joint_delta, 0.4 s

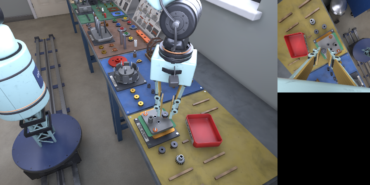R joints 46 45 95 0 41 82, 603 -596 89, 0 0 -100, -78 62 0, 29. Torso joints 152. Camera 344 -944 584, 29 66 -69, 92 -40 0

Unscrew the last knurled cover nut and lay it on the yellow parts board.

R500500500501500883500
